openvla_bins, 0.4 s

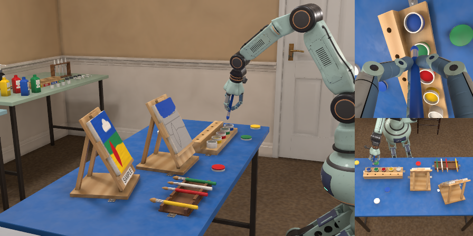R 250 -51 1988, -11 82 56, 35 56 -75, 6, tips 0 -10 145, 11 6 145, -10 5 145. Base. Camera 608, -1 -97 -25

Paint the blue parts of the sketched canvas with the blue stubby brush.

138 149 168 121 139 137 0 128 128 128 128 128 128 128 128 128 128 128 128
